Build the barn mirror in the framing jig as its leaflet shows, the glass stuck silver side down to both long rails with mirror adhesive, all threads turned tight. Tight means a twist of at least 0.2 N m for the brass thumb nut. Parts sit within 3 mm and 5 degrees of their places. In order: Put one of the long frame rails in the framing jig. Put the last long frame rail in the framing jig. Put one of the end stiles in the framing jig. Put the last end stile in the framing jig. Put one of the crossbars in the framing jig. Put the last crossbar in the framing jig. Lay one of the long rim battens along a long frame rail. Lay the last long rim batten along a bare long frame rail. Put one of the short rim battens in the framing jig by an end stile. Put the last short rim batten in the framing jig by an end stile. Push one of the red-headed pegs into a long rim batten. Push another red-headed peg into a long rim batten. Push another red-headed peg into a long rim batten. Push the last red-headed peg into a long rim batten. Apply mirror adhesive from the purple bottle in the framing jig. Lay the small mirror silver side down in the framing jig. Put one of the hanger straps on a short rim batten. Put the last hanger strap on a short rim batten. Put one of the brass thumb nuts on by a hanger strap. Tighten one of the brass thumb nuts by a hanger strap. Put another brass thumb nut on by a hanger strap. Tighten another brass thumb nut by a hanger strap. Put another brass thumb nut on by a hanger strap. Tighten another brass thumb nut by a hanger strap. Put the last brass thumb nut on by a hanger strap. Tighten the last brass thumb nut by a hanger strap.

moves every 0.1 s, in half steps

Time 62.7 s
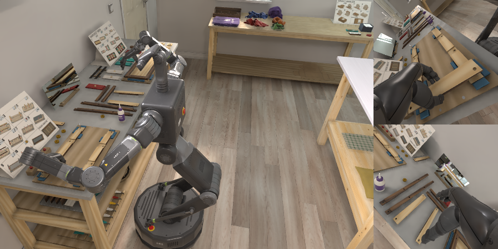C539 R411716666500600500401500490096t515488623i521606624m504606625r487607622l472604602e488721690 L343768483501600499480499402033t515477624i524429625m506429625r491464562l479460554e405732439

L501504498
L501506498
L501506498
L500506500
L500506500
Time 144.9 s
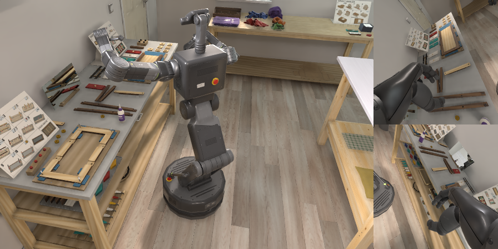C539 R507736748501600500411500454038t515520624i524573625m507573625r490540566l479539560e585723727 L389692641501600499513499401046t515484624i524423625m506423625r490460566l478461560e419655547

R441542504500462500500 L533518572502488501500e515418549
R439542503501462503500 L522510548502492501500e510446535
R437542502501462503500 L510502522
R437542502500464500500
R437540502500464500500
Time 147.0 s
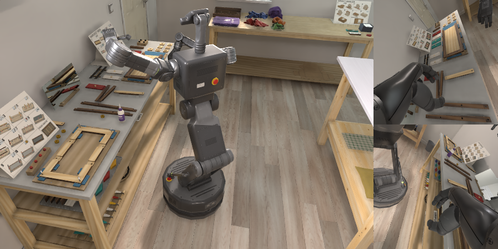C539 R480755750500600500449500414038t515520624i524573625m507573625r490540566l479539560e550720728 L393694651500600500520500402046t515484624i524423625m506423625r490460566l478461560e421643553

L502498496 B502523530
B503535546
B503544558
L490502493 B503550566
B503554571
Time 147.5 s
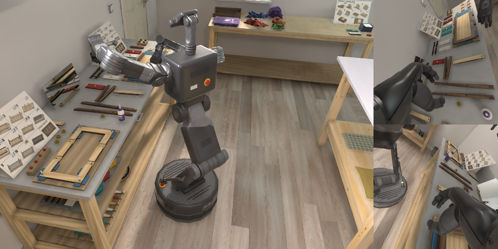C539 R442755732500600500465500407038t515520624i524573625m507573625r490540566l479539560e514720723 L374695620501600500537500407046t515484624i524423625m506423625r490460566l478461560e419643528

B503554571
B502551568
B502544559
B502536548
B502525533
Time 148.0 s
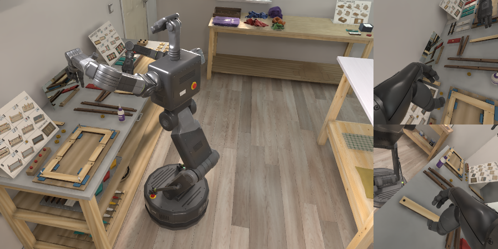C539 R398754699500600501487501401038t515520624i524573625m507573625r490540566l479539560e471720708 L357695574501600501557500418046t515484624i524423625m506423625r490460566l478461560e422642496

B501512517
R506498507
hold
hold
hold
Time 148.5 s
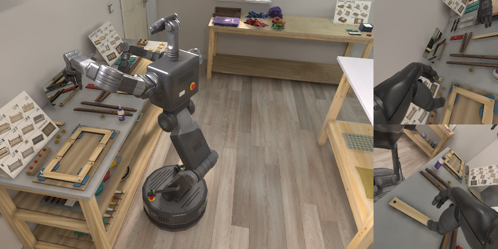C539 R394755696500600500490500401038t515520624i524573625m507573625r490540566l479539560e466720705 L357694570500600500559500419046t515484624i524423625m506423625r490460566l478461560e423642492

hold
hold
hold
hold
hold
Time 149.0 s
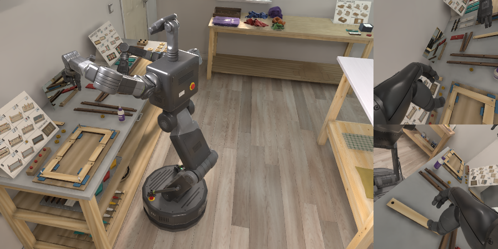C539 R393754695500600500490500401038t515520624i524573625m507573625r490540566l479539560e465720705 L356694568500600500559500419046t515484624i524423625m506423625r490460566l478461560e423643492

hold
R505514498
R508528497
R507538499
R505538503
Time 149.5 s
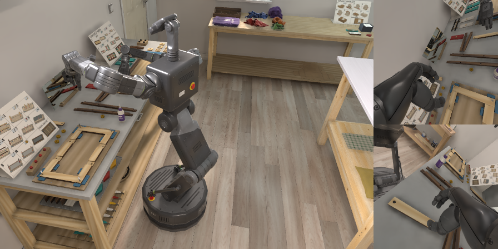C539 R394760694500600500490500401038t515520624i524573625m507573625r490540566l479539560e467722704 L356695568500600500559500419046t515484624i524423625m506423625r490460566l478461560e423643492

R504526502
hold
hold
hold
R502514501
R502532501499502502500
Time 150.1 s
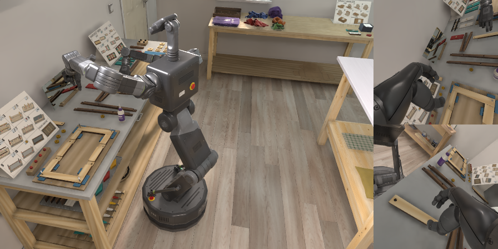C539 R395763694500600500490500401038t515520624i524573625m507573625r490540566l479539560e467724704 L356694568500600500559500419046t515484624i524423625m506423625r490460566l478461560e423643492

R504552502
R502560501
R503556499
R502542501500500500500
R502528501
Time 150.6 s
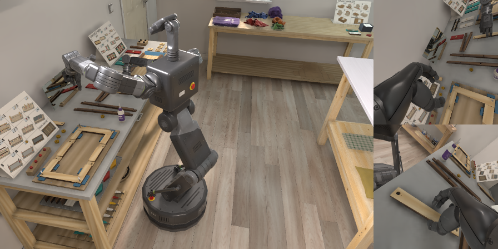C539 R395778694500600500489500401038t515520624i524573625m507573625r490540566l479539560e467729701 L356694569500600500559500419046t515484624i524423625m506423625r490460566l478461560e423643492

R502518501
R502508501
hold
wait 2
Rt500504500i500496500m500496500
hold
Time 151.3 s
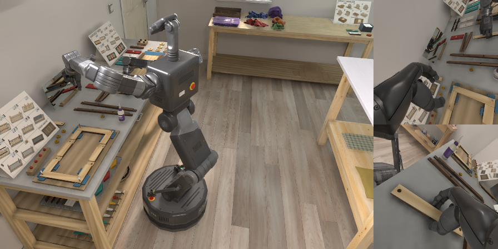C539 R395780694500600500489500401036t515521624i524572625m506573625r490540566l479539560e467729700 L356694569500600500559500419046t515484624i524423625m506423625r490460566l478461560e423643492

Rt500504500m500496500
Rt500503500i500496500m500496500
Rt500503500m500496500
Rt500503500i500496500m500496500
Rt500502500i499500500m500499500
Rt500509498i499498499m500497498r500500498l500500498
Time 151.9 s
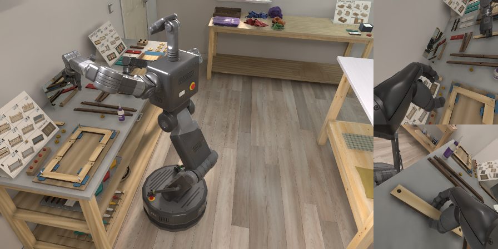C539 R395780694500600500489500401027t515524624i524567625m507567625r490540566l479539560e467729700 L356694568500600500559500419046t515484624i524423625m506423625r490460566l478461560e423643492

Rt501515496i499495498m499494497r500500497
Rt501516495i499493498m499493497l500500497
Rt501516496i499492499m500492498r500500497
Rt501515496r500500497l501500498
Ri499492498r500500497l501501498
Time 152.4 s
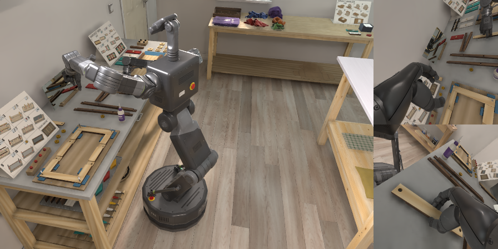C539 R395780695500600500489500401025t515527624i523567625m507567625r490540562l479539556e467729700 L356694569500600500559500419046t515484624i524423625m506423625r490460566l478461560e423643492

Rr500500497l500501498
hold
Rm499492497r500497499l500500498
hold
hold
Rr500499501
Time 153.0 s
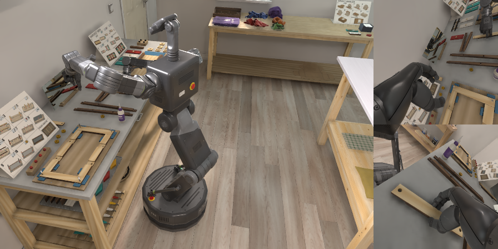C539 R395780694500600500489500401025t515527624i523567625m506567625r491537559l479540553e467729700 L356694569500600500559500419046t515484624i524423625m506423625r490460566l478461560e423643492

hold
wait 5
R502486501
R502470501
R502450501
R503440499500502500500
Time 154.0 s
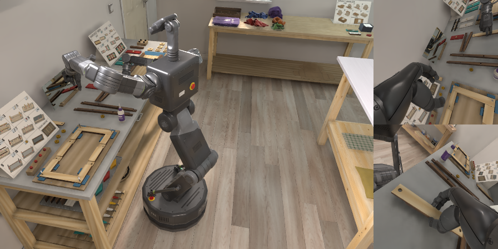C539 R394773694500600500489500401025t515527624i523567625m506567625r491537560l479540553e467728701 L356694569500600500559500419046t515484624i524423625m506423625r490460566l478461560e423643492

R500430496500504500500
R498424490500508500500
R494418480500512500500e502478514
R490414469500518500500
R487410461500524500500
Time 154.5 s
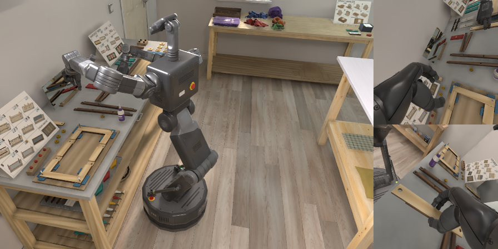C539 R392753689500600500477500403025t515527624i523567625m506567625r491537560l479540553e468723705 L356694569500600500559500419046t515484624i524423625m506423625r490460566l478461560e423643492

R484408453498528499500
R483408450497530501500
R483410450499530502500
R483408450500532500500
R485410451500530500500
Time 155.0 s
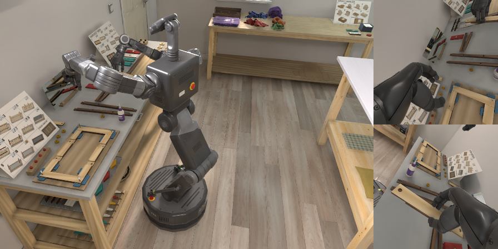C539 R387729676500600500451500413025t515527624i523567625m506567625r491537560l479540553e464718705 L356694569500600500559500419046t515484624i524423625m506423625r490460566l478461560e423643492

R488426459500524500500
R493448472500518500500
R497472488
R501490498499504502500
hold
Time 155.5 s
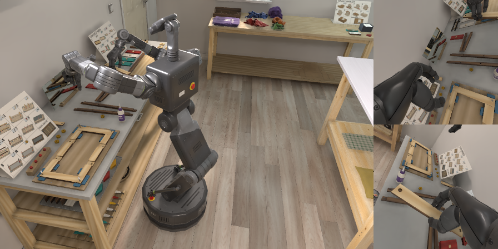C539 R386719671499600500442500419025t515527624i523567625m506567625r491537560l479540553e460713704 L356694568500600500559500419046t515484624i524423625m506423625r490460566l478461560e423642492

hold
R502498501 B500501501
B498507505
B494517513
B489529522
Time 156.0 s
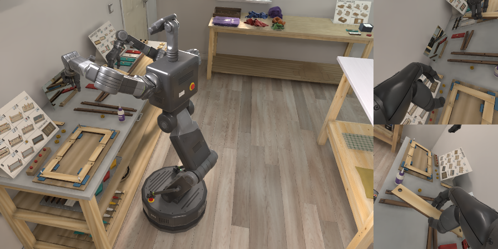C539 R383720665499600500444499417025t515527624i523567625m506567625r491537560l479540553e458713700 L356694563500600500561500421046t515484624i524423625m506423625r490460566l478461560e424643488

B486539529
B483547535
B481550537
B481551538
B483547535
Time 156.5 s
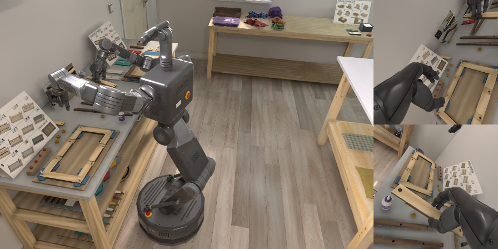C539 R369719627499600500454500411025t515527624i523567625m506567625r491537560l479540553e439713672 L355695522501600501570500429046t515484624i524423625m506423625r490460566l478461560e432643457

B485541531
B489531523
B493520515
B497509507
B499508506
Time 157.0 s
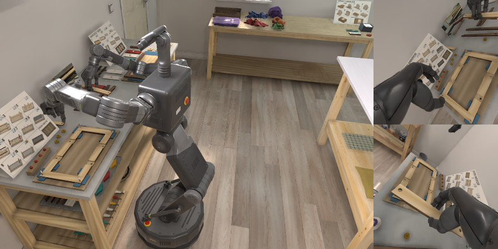C539 R364719604499600500461500408025t515527624i523567625m506567625r491537560l479540553e430713654 L357694498500600501575500434046t515484624i524423625m506423625r490460566l478461560e439642439

B498516512
B497529520
B495540527
B494548533
B493551536
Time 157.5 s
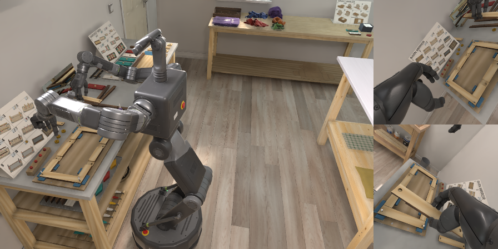C539 R355720580499600500468500405025t515527624i523567625m506567625r491537560l479540553e417713634 L357695474500600500580500440046t515484624i524423625m506423625r490460566l478461560e443643420

B493553536
B493550534
B494543530
B495535525
B497525518
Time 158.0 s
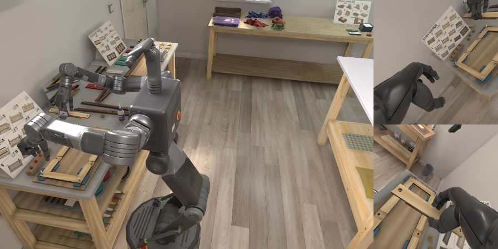C539 R347719540499600500480500402025t515527624i523567625m506567625r491537560l479540553e403713603 L362695435500600501587500451046t515484624i524423625m506423625r490460566l478461560e453642394

B498513509
hold
hold
hold
hold
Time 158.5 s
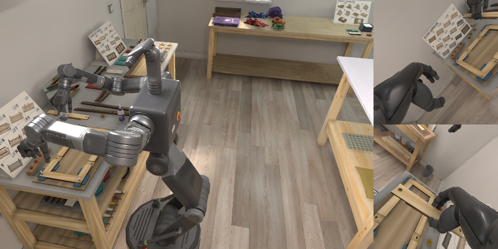C539 R347720539499600499481499402025t515527624i523567625m506567625r491537560l479540553e401713599 L363694434500600500587500451046t515484624i524423625m506423625r490460566l478461560e455642391

hold
hold
hold
hold
hold
